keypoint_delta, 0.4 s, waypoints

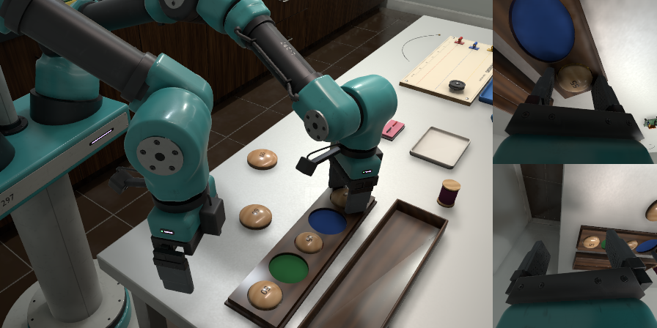R -69 472 428, 8 100 -1, 29 -2 96, 94. L 190 559 655, -1 100 0, -26 0 96, 64. Camera 590, 0 60 80, 100 0 0

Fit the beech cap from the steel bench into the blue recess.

R500500500 L464465532497501511503501490
